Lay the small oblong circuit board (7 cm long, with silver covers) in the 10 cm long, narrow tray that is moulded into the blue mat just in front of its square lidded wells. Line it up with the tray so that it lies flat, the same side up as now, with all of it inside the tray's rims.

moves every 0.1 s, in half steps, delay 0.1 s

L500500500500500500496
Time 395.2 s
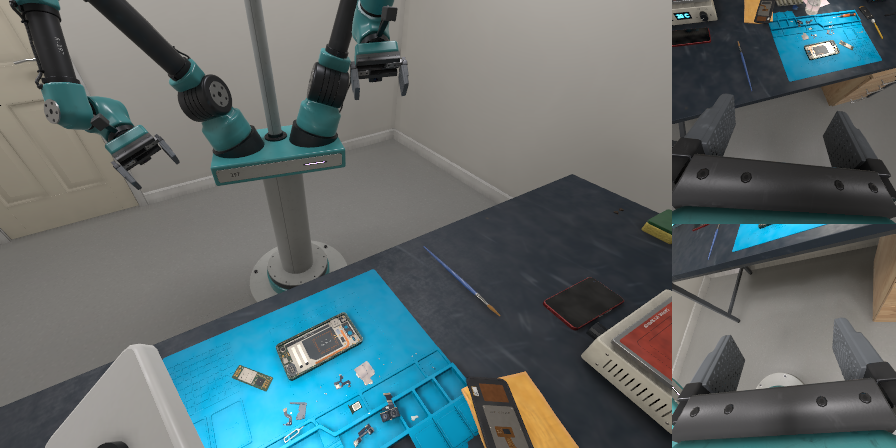C540 R390593411568551447429525434094 L522558427506556417400503495094

L494504491500502500500
L485508474500506500500
L474514449502512502500
L461522424501518504500
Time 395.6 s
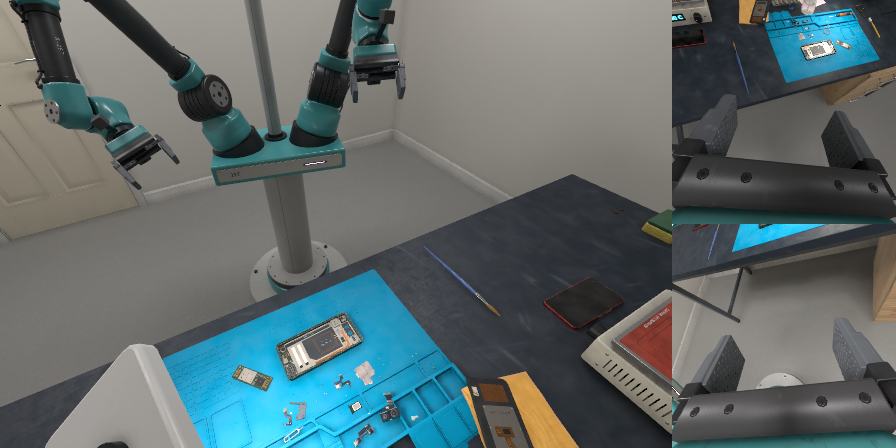C540 R390593411568551447429525434094 L519560421501556417400502500090

L453528414501520504500
L449528411503520505500
L450530410503518505500
L452530410502518502500
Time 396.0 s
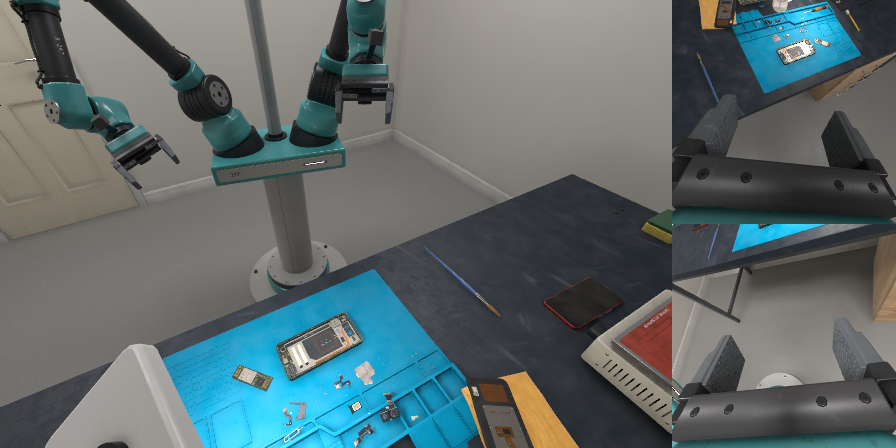C540 R390593411568551447429525434094 L508567402487558419401499515090

L453530412502516502500
L454530410501516504500
L453530412503516503500
L453532412503514503500
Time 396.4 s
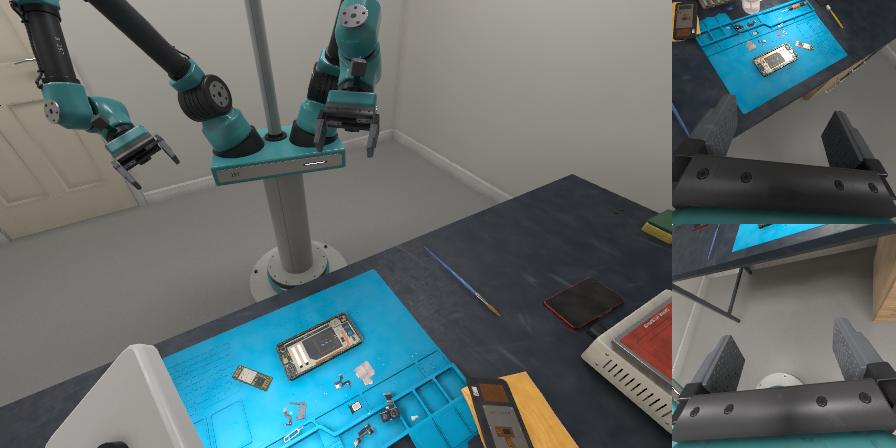C540 R390593411568551447429525434094 L498574382476558422404496527090

L452532410504512501500
L455532415504512501500
L455536413504510501500
L455540413504510501500
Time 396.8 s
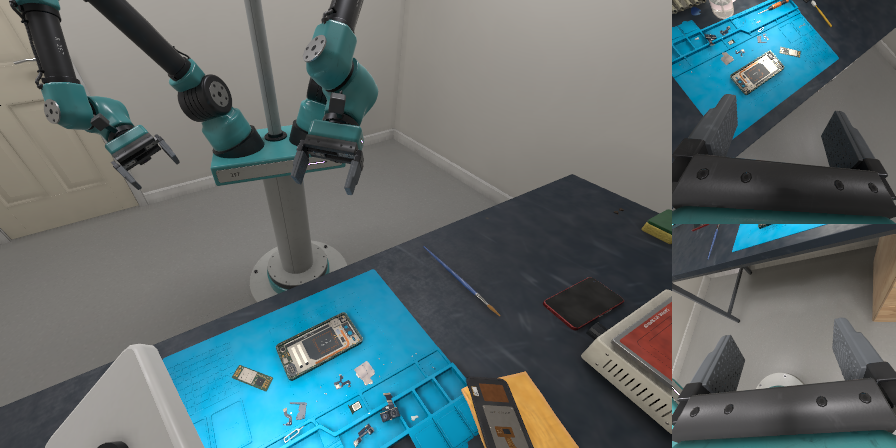C540 R390593411568551447429525434094 L488582363468561427407494535090

L455540415502508500500
L457542415502508498500
L458544417502508498500
L458546417502506498500
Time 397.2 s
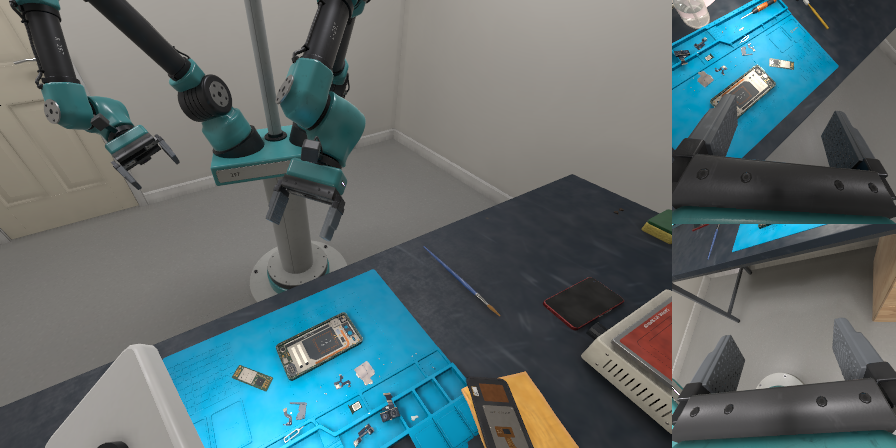C540 R390593411568551447429525434094 L478592345464563431409493542090

L460550418503504497500
L460552420503502497500
L462556420501502496500
L463558423501500494500
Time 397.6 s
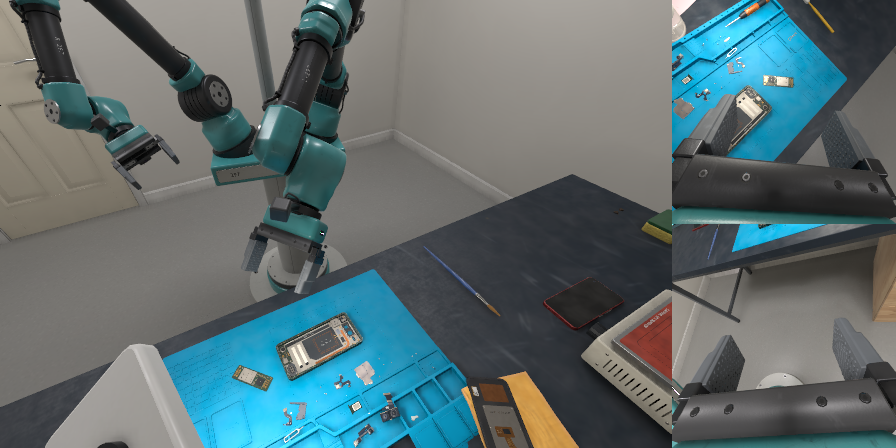C540 R390593411568551447429525434094 L469604327463566434410494544090

L465566425501500494500
L466568429501498494500
L474568439501496494500
L476566450499496494500
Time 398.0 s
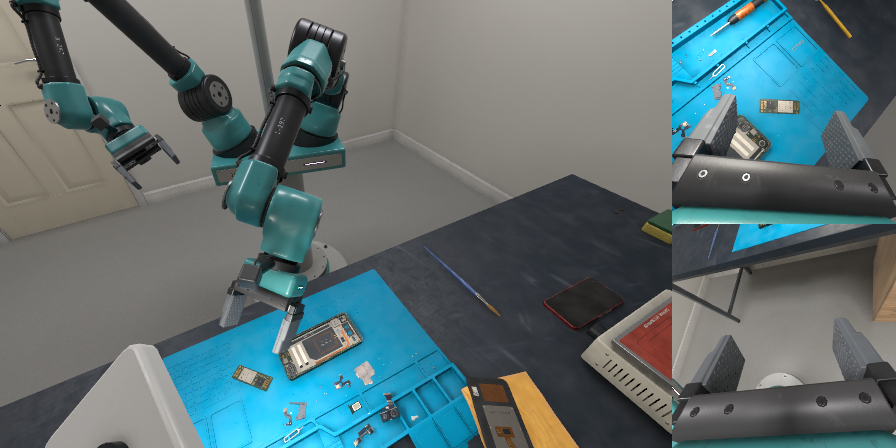C540 R390593411568551447429525434094 L462619312467569436410498543090

L486554462499496496500
L490534478
L498518489
L501506496
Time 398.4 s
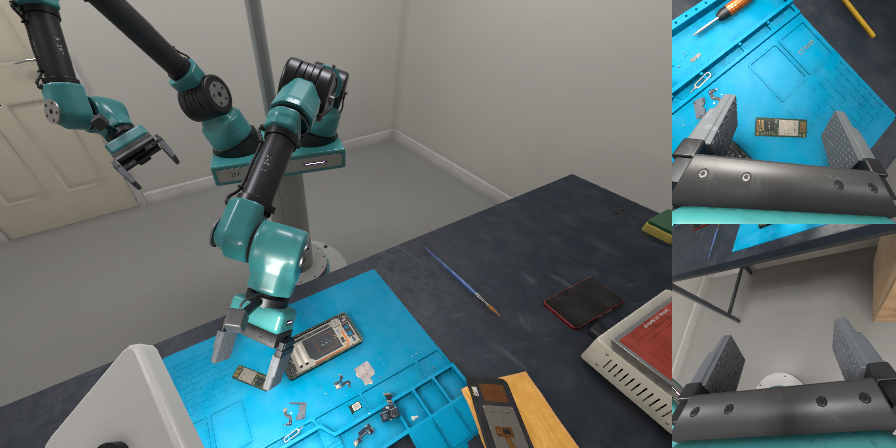C540 R390593411568551447429525434094 L459627307470569435409500542090

hold
hold
L500500500500498500486
L498510502
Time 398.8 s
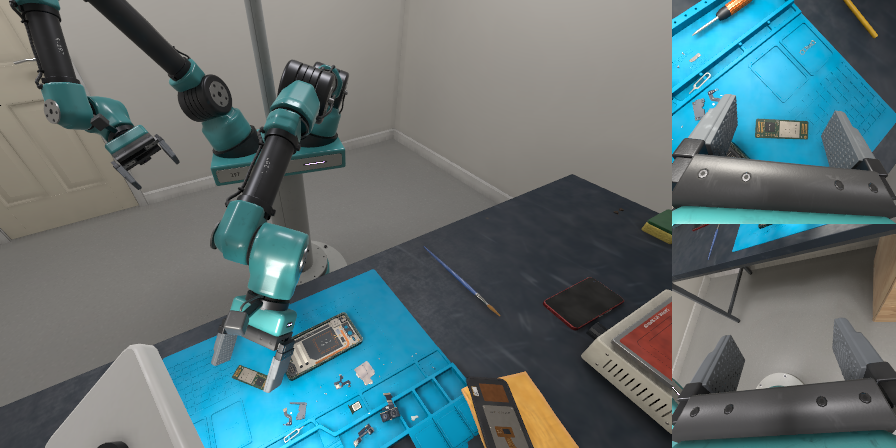C540 R390593411568551447429525434094 L459628307470569435409500541085

L495522503500498502500
L495526503
L498524502498498502500
L500520500
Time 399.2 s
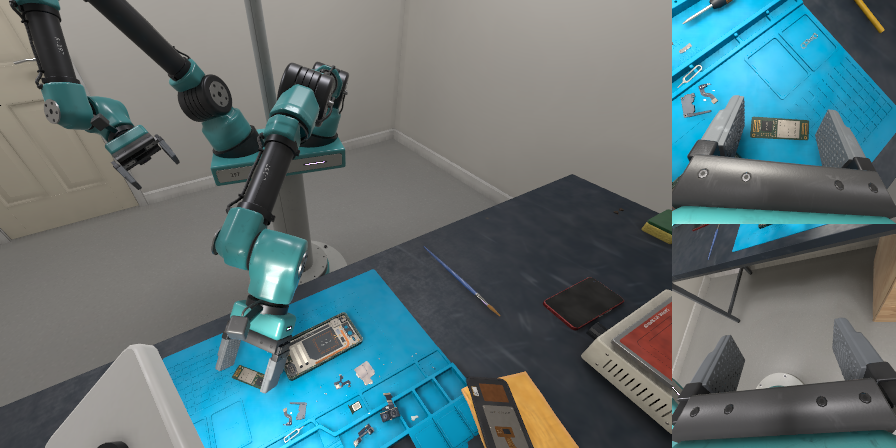C540 R390593411568551447429525434094 L458632307470568434408499540076

L500516500
L500510500
L500510500
hold
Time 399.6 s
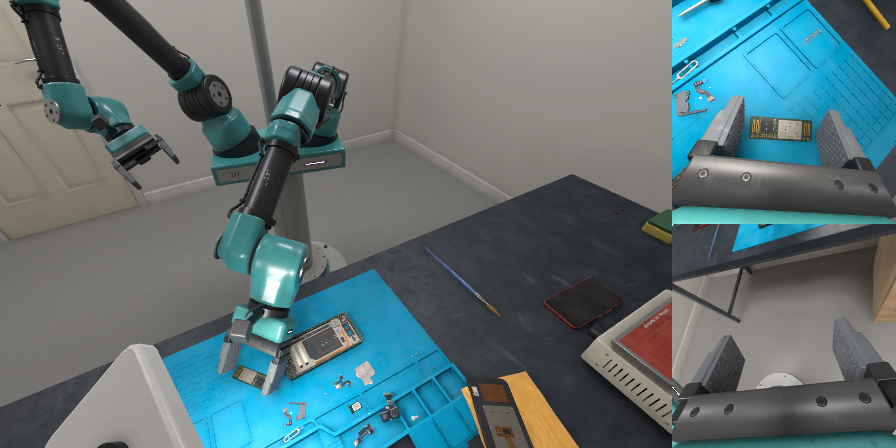C540 R390593411568551447429525434094 L459634307470568433408499540076

L500510502502500498487
hold
hold
hold
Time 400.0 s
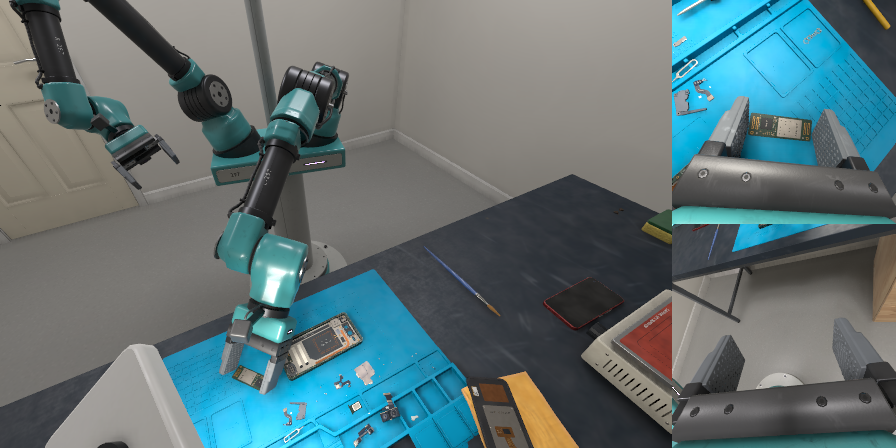C540 R390593411568551447429525434094 L458634307470568433408498540067

hold
L500510500500502500495
hold
L500510500500500498500
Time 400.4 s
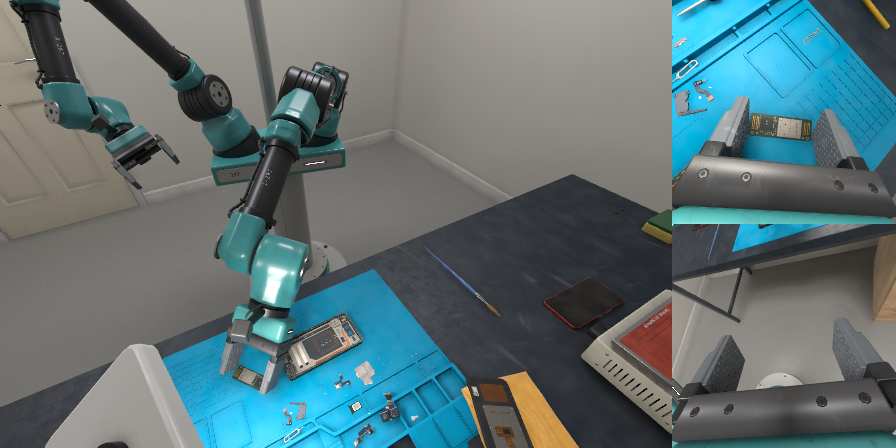C540 R390593411568551447429525434094 L458634307469568433409498540067

hold
hold
L500494500498500502500
L502478498492500507500
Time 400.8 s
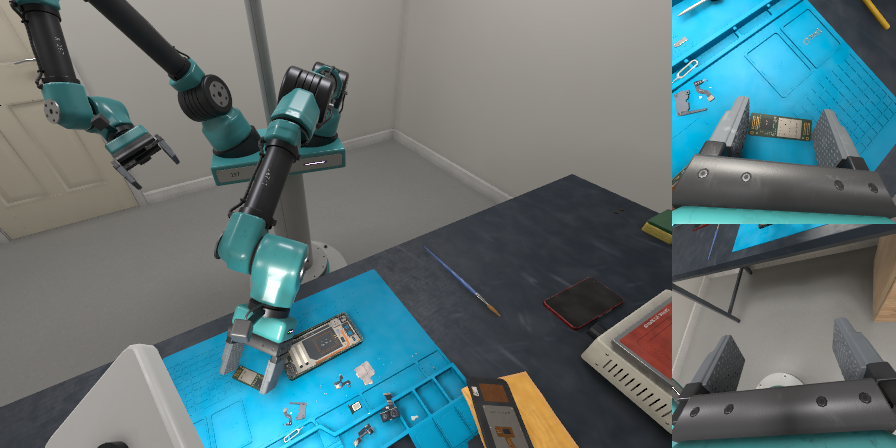C540 R390593411568551447429525434094 L459634307469567433408498540067

L513460497487498512500
L525456497485496515500
L535458497483492515500
L544466497483488513500
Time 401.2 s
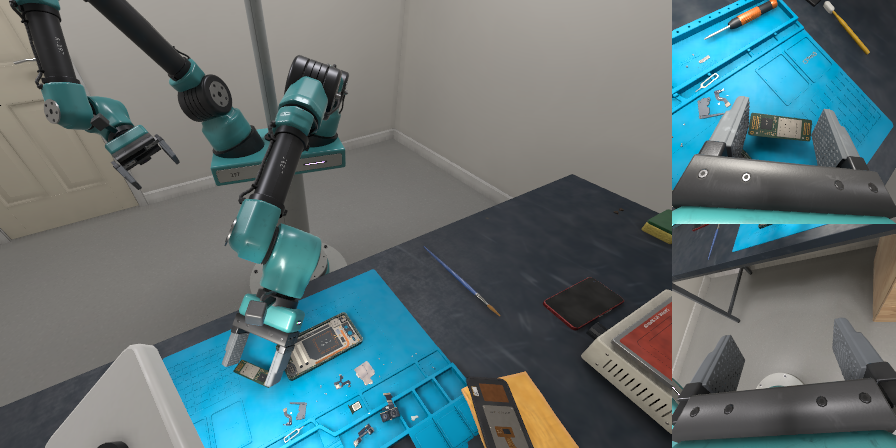C540 R390593411568551447429525434094 L463625307466556424407494537067

L552472497484484509500
L554480495486482507500
L556486496491480506500
L560492496493476503500
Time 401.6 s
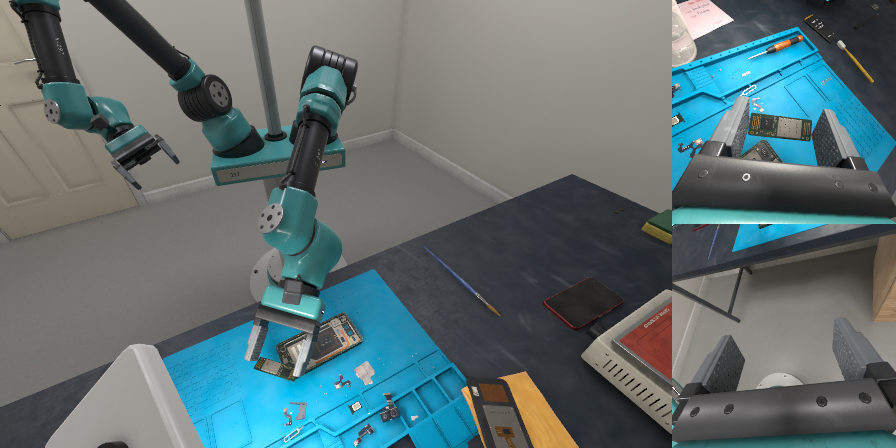C540 R390593411568551447429525434094 L475620306474546415403491525067

L564494497494470499500
L570498499495466495500
L567502500497466493500
L570504499497464493500
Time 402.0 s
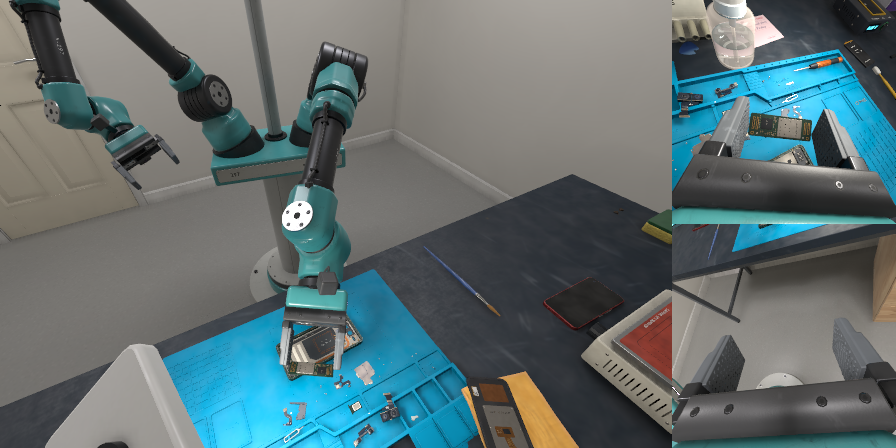C540 R390593411568551447429525434094 L490620305497543410400495501067

L564506499501466494500
L559510500508466493500
L557512502513466497500
L557516502518468500500
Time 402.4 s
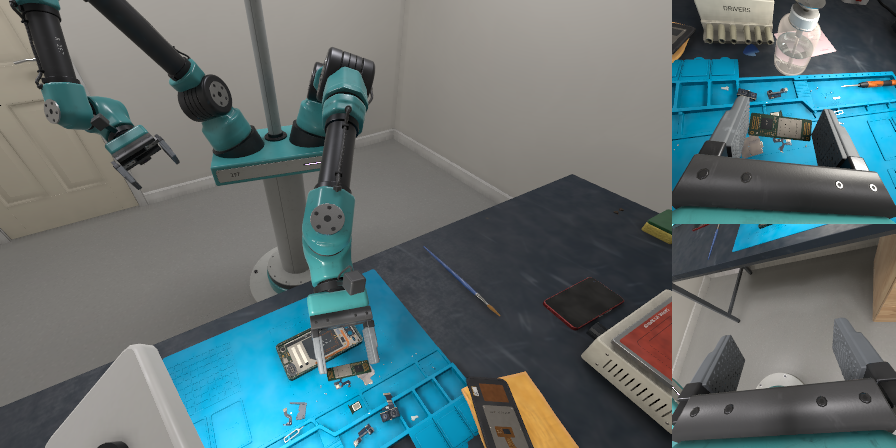C540 R390593411568551447429525434094 L503622305522547415403500475067

L555518502522474503500
L553520503525478507500
L544522503524482511500
L536520502520488512500
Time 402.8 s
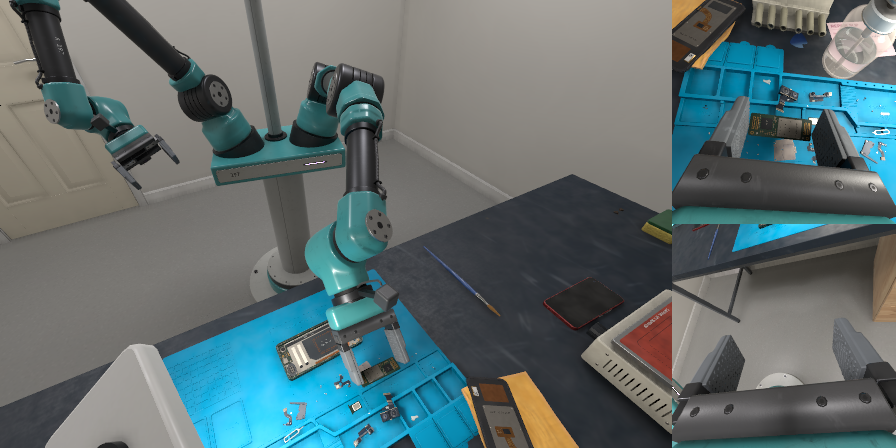C540 R390593411568551447429525434094 L515626306534562429409502458067

L524516501514494509500
L514508501509498506500
L506506501
hold
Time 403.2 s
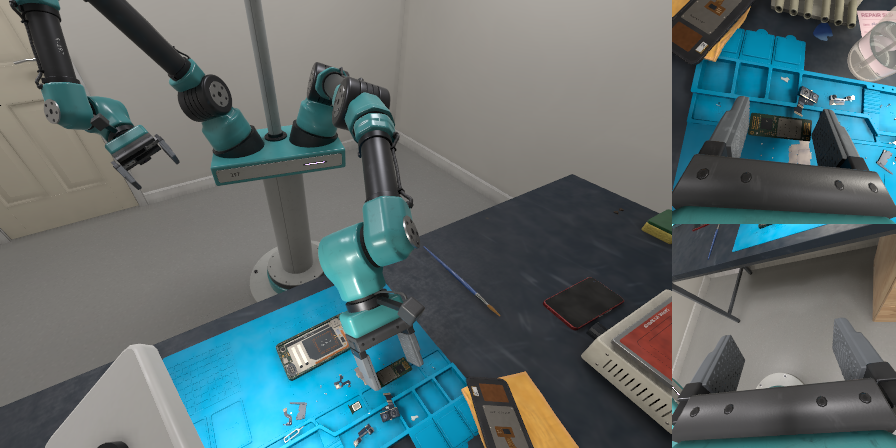C540 R390593411568551447429525434094 L519628306533569436411500455067

hold
hold
L498506498
L499514496502502502500
L500520498
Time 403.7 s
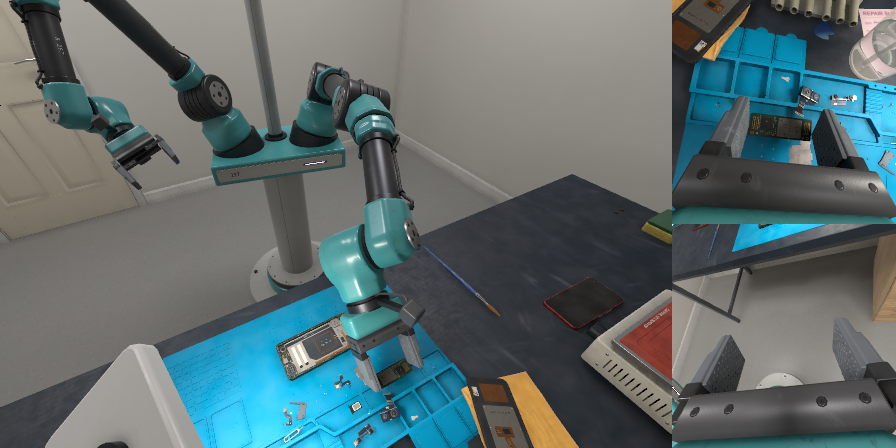C540 R390593411568551447429525434094 L518630305532570436410500456067

L502516498
L500512498
L503508497
L504504493
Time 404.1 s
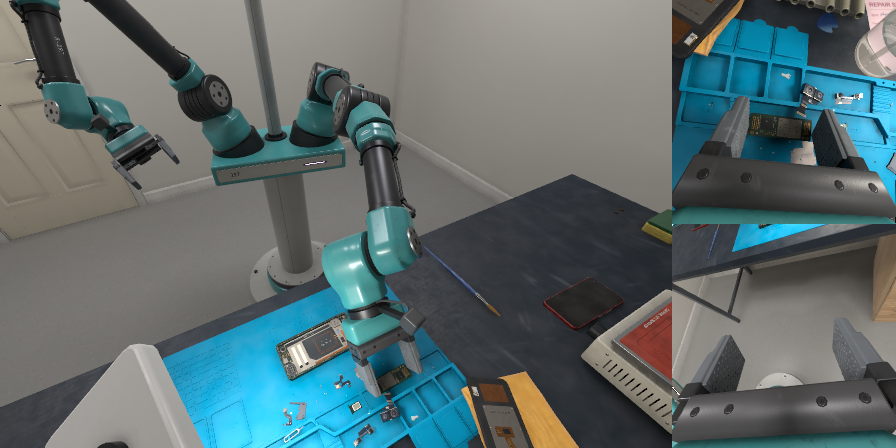C540 R390593411568551447429525434094 L519633305531570436410500456067

L506502491
L504502493
L503504495
L501508496
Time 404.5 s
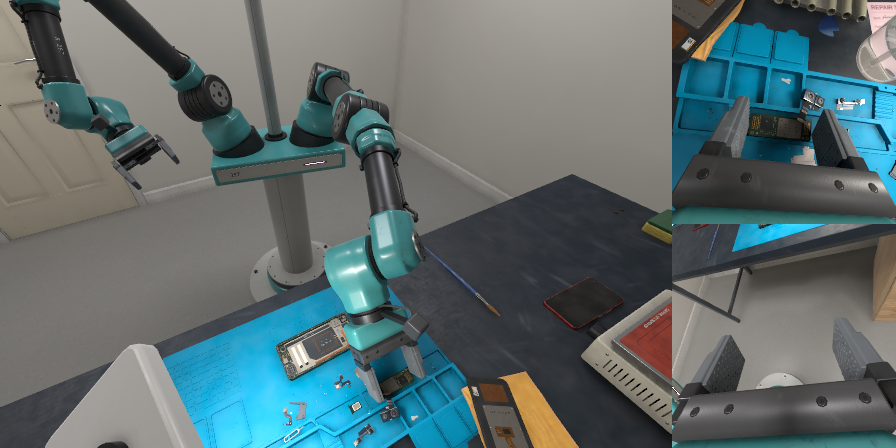C540 R390593411568551447429525434094 L519633303531570436410500456067

L502508498
hold
hold
L500502500500500500510
L500502500500500500507
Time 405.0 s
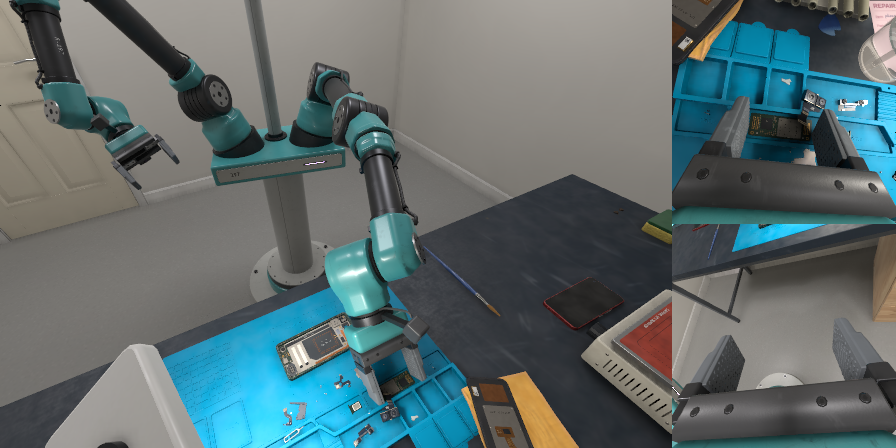C540 R390593411568551447429525434094 L520634303531570436410500456067

hold
hold
hold
L500494500
L498484502
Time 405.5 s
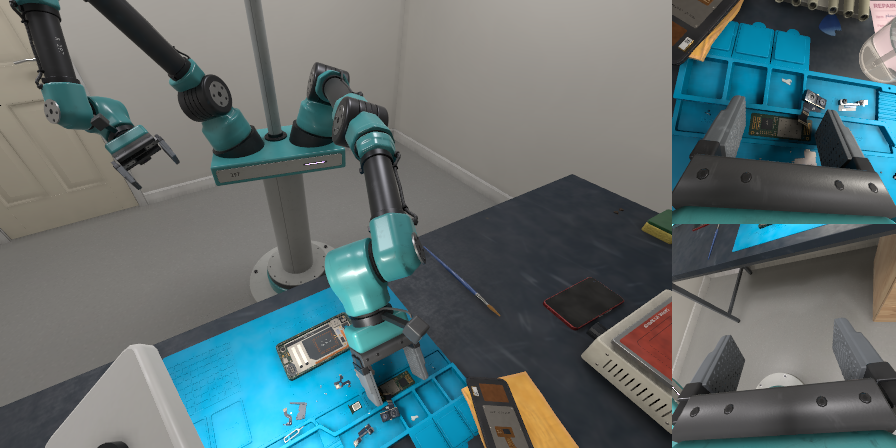C540 R390593411568551447429525434094 L520634303532570436410500456074

L497462505
L496446509500500500512
L490438518
L484436529
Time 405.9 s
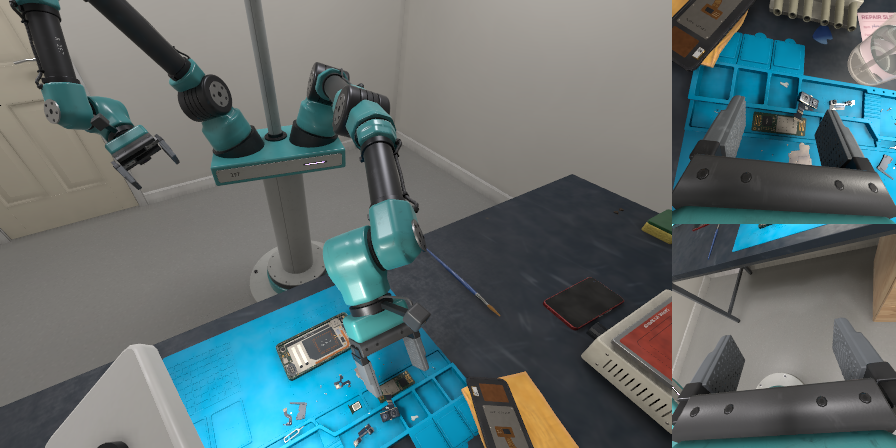C540 R390593411568551447429525434094 L519625305531570436410500456079

L479434541
L478446544
L482464535
L487480522
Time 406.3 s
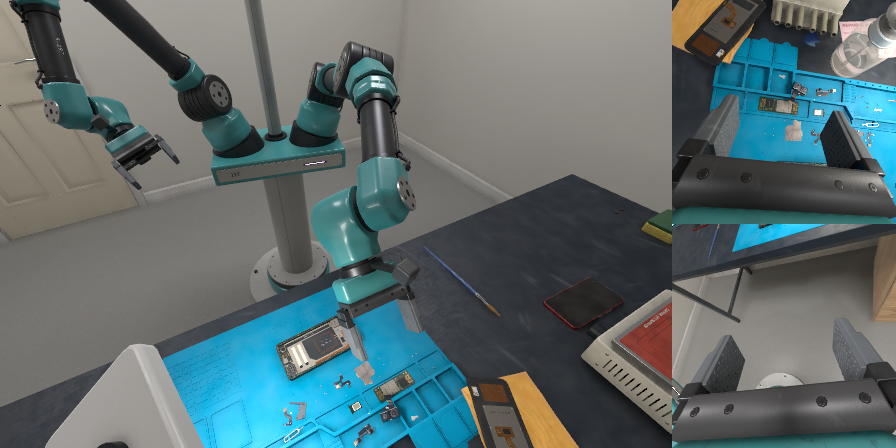C540 R390593411568551447429525434094 L514612313531569435410500456086

L496492511
hold
L500500500
hold
